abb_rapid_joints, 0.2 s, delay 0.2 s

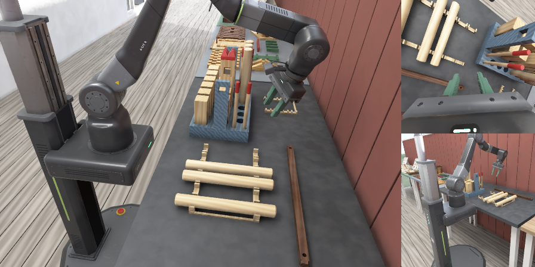R joints -6 43 63 14 90 -25, 586 46 1034, -29 22 -93, -43 84 33, 42. Torso joints 477. Base. Camera 479 -756 1454, -12 82 -56, 99 15 1
MoveAbsJ [-5.9,43.2,62.7,14.3,90.1,-24.8], vmax, fine, tool0;
g_MoveTo 41.9;
Set_torso [477.2];
Set_base [0.0,0.0,0.0];

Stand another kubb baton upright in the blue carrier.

MoveAbsJ [-2.8,50.4,59.5,6.6,94.3,-13.7], vmax, fine, tool0;
Set_base [0.0,-0.1,0.0];
